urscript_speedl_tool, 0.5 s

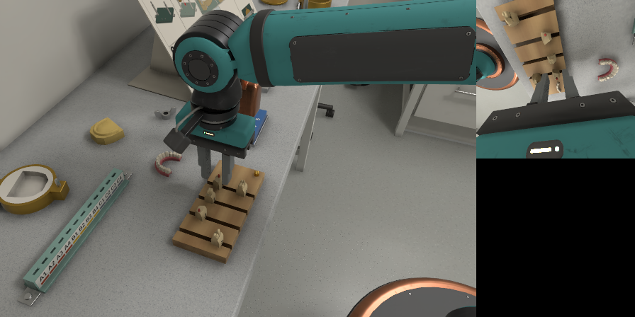R -24 466 441, 0 100 0, -93 0 36, 26. Camera 522, 2 70 71, 100 -3 0

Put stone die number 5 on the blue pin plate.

speedl(in_tool([0.000, 0.000, 0.032, 0.00, 0.00, 0.00]), a=5)
rq_move(194)
